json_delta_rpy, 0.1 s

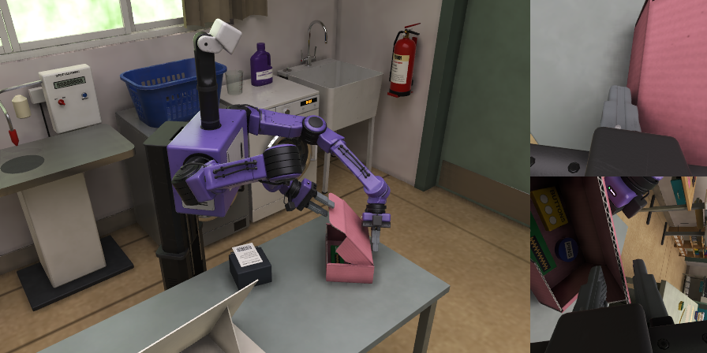R 440 -2 1027, 85 7 -52, 52 4 85, 30. L 611 20 865, 5 -57 -82, -100 -9 0, 0. Base. Camera 533 -1328 1889, -20 85 -49, 98 21 -3

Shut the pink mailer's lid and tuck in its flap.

{"right": {"position": {"x": -0.9, "y": 1.2, "z": 3.4}, "rotation": {"roll": -0.6, "pitch": 6.1, "yaw": 0.0}}}
